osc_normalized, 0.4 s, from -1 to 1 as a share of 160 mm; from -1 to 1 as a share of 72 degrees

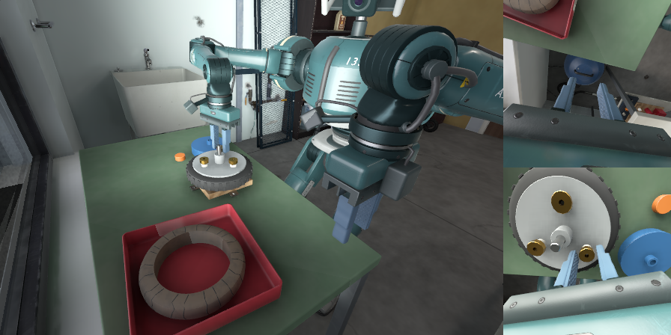R 419 -135 89, 0 -1 -100, 20 -98 1, 31. L 507 319 173, -1 1 -100, -99 10 1, 36. Base. Camera 781 415 412, -57 -64 -52, -76 65 3

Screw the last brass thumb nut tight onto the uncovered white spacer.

[-0.002, 0.002, 0.000, 0.001, 0.006, 0.670, 0.43, 0.000, 0.000, 0.000, 0.000, 0.000, 0.000, 0.34, 0.000, 0.000, 0.000]
